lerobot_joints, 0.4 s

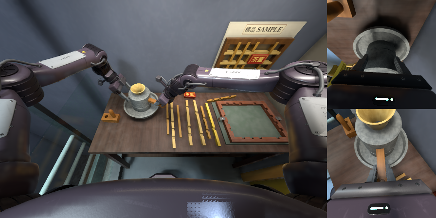R joints 96 28 -108 93 -39 3 -86, 557 36 122, 24 51 -82, 90 -43 -1, 23. L joints 97 33 -115 55 -65 43 23, 618 214 124, -5 -47 -88, 99 -11 0, 76. Torso joints 638. Base. Head 0 53. Camera 131 0 617, 60 0 -80, 0 -100 0
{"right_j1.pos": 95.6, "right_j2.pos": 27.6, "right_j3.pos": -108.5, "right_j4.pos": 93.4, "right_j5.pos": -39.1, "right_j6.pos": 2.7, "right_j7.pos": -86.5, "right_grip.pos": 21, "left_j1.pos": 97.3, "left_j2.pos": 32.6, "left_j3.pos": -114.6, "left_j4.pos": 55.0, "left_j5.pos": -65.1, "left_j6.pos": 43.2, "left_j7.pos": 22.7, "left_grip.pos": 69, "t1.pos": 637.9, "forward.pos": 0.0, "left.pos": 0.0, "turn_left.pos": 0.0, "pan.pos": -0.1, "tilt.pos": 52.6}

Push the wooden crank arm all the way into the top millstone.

{"right_j1.pos": 95.0, "right_j2.pos": 23.5, "right_j3.pos": -107.9, "right_j4.pos": 89.2, "right_j5.pos": -39.2, "right_j6.pos": 3.3, "right_j7.pos": -86.1, "right_grip.pos": 0, "left_j1.pos": 97.3, "left_j2.pos": 32.5, "left_j3.pos": -114.4, "left_j4.pos": 55.2, "left_j5.pos": -65.1, "left_j6.pos": 43.4, "left_j7.pos": 22.7, "left_grip.pos": 69, "t1.pos": 637.8, "forward.pos": 0.0, "left.pos": -0.1, "turn_left.pos": 0.0, "pan.pos": -0.1, "tilt.pos": 52.6}
